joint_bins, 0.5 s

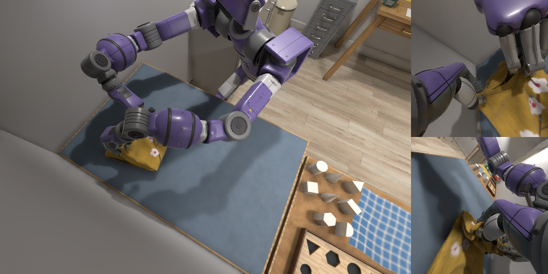R joints 114 17 -55 59 104 -87 -82, 618 3 143, 22 23 -95, -46 88 11, 2, tips 13 45 122, 22 60 126, 4 64 124, -13 56 122. L joints 118 21 -62 61 72 -69 -21, 720 75 142, 19 11 -98, -62 79 -3, 2, tips 15 -31 124, 21 -48 125, 4 -48 126, -13 -47 122. Torso joints 286. Base. Camera 636 436 785, -27 -30 -92, -80 60 3

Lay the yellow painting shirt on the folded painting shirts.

122 130 130 113 126 128 108 0 128 128 128 128 128 128 128 128 128 128 128 128 123 113 126 108 121 142 124 0 128 128 128 128 128 128 128 128 128 128 128 128 128 128 128 128
